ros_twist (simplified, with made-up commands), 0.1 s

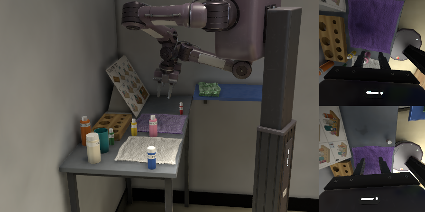R 502 -85 179, 15 1 -99, -87 -47 -14, 41. L 411 81 179, 15 1 -99, -87 -47 -14, 40. Base. Camera -564 1426 688, 57 -76 -32, -81 -59 -2

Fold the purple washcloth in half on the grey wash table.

right_twist: {linear: {x: 0.000, y: 0.000, z: 0.000}, angular: {x: 0.00, y: 0.00, z: 0.00}}
right_gripper: {position: 0.041}
left_twist: {linear: {x: 0.000, y: 0.000, z: 0.000}, angular: {x: 0.00, y: 0.00, z: 0.00}}
left_gripper: {position: 0.040}
cmd_vel: {linear: {x: -0.004, y: 0.048}, angular: {z: 0.03}}
